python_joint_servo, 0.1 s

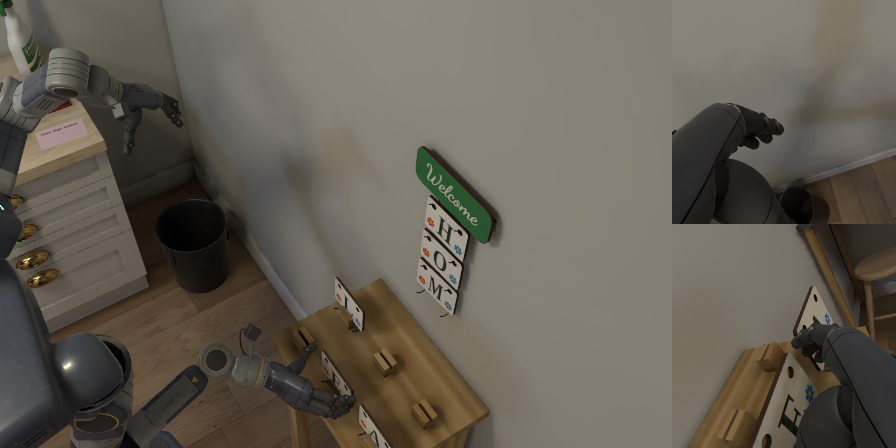R joints 35 -12 -37 111 -68 -58 140, 469 -330 97, 90 -19 -39, -21 -98 0, 96, tips 15 -24 116, 21 117 117, 4 118 118, -12 119 115, -28 114 95. L joints 38 105 -43 98 77 -115 54, 454 159 425, 0 0 -100, -100 0 0, 96, tips 15 12 123, 21 -106 124, 4 -106 125, -13 -107 122, -28 -104 102. Torso joints 518. Base. Camera -23 -852 1428, 44 46 -77, 72 -70 0
right.servo_j([0.618, -0.214, -0.646, 1.933, -1.188, -1.008, 2.441])
right.gripper.move(0.096)
right.move_thumb(0.015, -0.024, 0.116)
right.move_index(0.021, 0.117, 0.117)
right.move_middle(0.004, 0.118, 0.118)
right.move_ring(-0.012, 0.119, 0.115)
right.move_little(-0.028, 0.114, 0.095)
left.servo_j([0.666, 1.832, -0.757, 1.705, 1.352, -2.010, 0.937])
left.gripper.move(0.096)
left.move_thumb(0.015, 0.012, 0.123)
left.move_index(0.021, -0.106, 0.124)
left.move_middle(0.004, -0.106, 0.125)
left.move_ring(-0.013, -0.107, 0.122)
left.move_little(-0.028, -0.104, 0.102)
torso.move(0.518)
base.move(0.000, 0.000, 0.000)

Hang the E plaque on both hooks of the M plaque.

right.servo_j([0.622, -0.159, -0.647, 1.844, -1.180, -0.993, 2.489])
right.move_index(0.021, 0.118, 0.116)
right.move_middle(0.004, 0.117, 0.119)
right.move_little(-0.028, 0.115, 0.094)
left.servo_j([0.666, 1.832, -0.756, 1.707, 1.353, -2.011, 0.938])
